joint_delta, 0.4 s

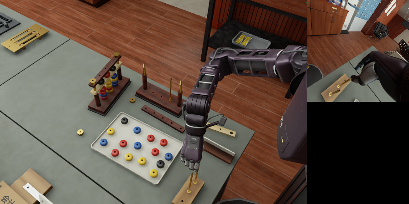R joints 57 32 -77 121 72 -63 -4, 327 52 237, -12 0 -99, 3 100 0, 9, tips 13 24 104, 13 54 105, 5 37 63, -8 34 56, -18 33 50. Torso joints 819. Base. Camera 335 526 1061, 18 -64 -75, -96 -26 -1

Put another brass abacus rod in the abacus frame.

R465494481440481537441499t500500500i500499499m500499500r499500500l500500500
